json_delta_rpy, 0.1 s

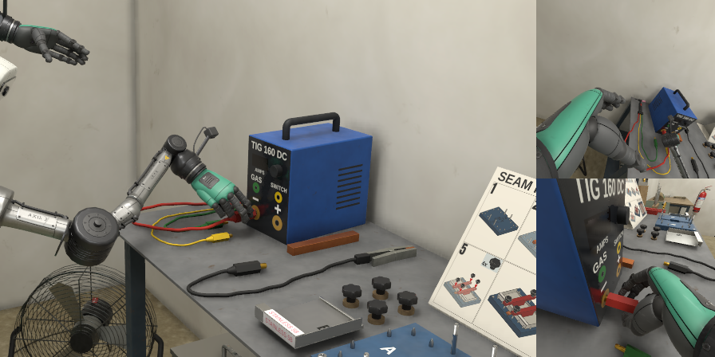R 753 -158 48, 57 5 -82, 22 -97 9, 21, tips 4 31 121, 24 68 125, 4 68 125, -10 43 56, -22 42 51. L 411 186 379, 49 -72 -49, -83 -56 -1, 96, tips 15 12 123, 21 -106 124, 4 -106 125, -13 -107 122, -28 -104 102. Base. Camera 140 -1715 663, 38 87 -30, 92 -39 4

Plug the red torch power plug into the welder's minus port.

{"right": {"position": {"x": -5.1, "y": -1.7, "z": -0.2}, "rotation": {"roll": 0.0, "pitch": 0.1, "yaw": 0.4}, "grip": 0.38, "thumb": {"thumb_x": 3.8, "thumb_y": -2.5, "thumb_z": 1.2}, "index": {"index_x": -0.5, "index_y": 1.0, "index_z": 0.4}, "middle": {"middle_x": 1.0, "middle_y": 2.4, "middle_z": 0.1}, "ring": {"ring_x": 0.0, "ring_y": -0.6, "ring_z": 2.6}, "little": {"little_x": 0.5, "little_y": -0.6, "little_z": 2.1}}, "base": {"forward": -0.4, "left": 0.0, "turn_left": -0.1}}
